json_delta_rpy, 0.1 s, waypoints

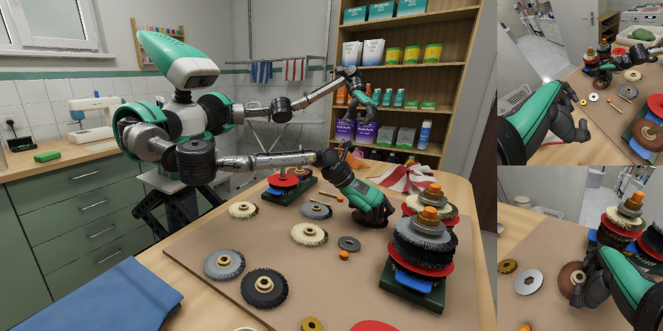R 737 -22 31, 11 40 -91, 97 -26 0, 23, tips 16 20 106, 17 73 108, 6 43 74, -10 40 66, -22 39 60. L 644 223 230, -23 -36 -91, -83 55 -1, 24, tips 16 -20 107, 16 -74 108, 6 -43 74, -10 -40 66, -21 -39 60. Base. Camera 734 -709 413, -46 82 -35, 88 48 -3

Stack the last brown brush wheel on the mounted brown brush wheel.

{"right": {"position": {"x": 0.6, "y": 2.3, "z": -9.5}, "rotation": {"roll": 0.1, "pitch": -0.2, "yaw": 0.7}, "grip": 0.17, "thumb": {"thumb_x": 1.0, "thumb_y": 4.0, "thumb_z": 1.0}, "index": {"index_x": 1.2, "index_y": -6.1, "index_z": 0.0}, "middle": {"middle_x": 0.0, "middle_y": 0.0, "middle_z": 0.1}, "ring": {"ring_x": -0.1, "ring_y": 0.4, "ring_z": -0.3}, "little": {"little_x": 0.2, "little_y": 0.0, "little_z": 0.1}}, "left": {"position": {"x": -0.2, "y": -0.4, "z": 0.3}, "rotation": {"roll": 0.3, "pitch": 0.5, "yaw": -0.2}, "grip": 0.25, "thumb": {"thumb_x": 0.5, "thumb_y": 0.3, "thumb_z": 0.0}, "index": {"index_x": -0.1, "index_y": 0.0, "index_z": -0.1}, "middle": {"middle_x": 0.0, "middle_y": -0.3, "middle_z": -0.9}, "ring": {"ring_x": 0.0, "ring_y": 0.0, "ring_z": 0.1}, "little": {"little_x": 0.2, "little_y": 0.0, "little_z": 0.1}}, "base": {"forward": 0.2, "left": 0.1, "turn_left": 0.0}}
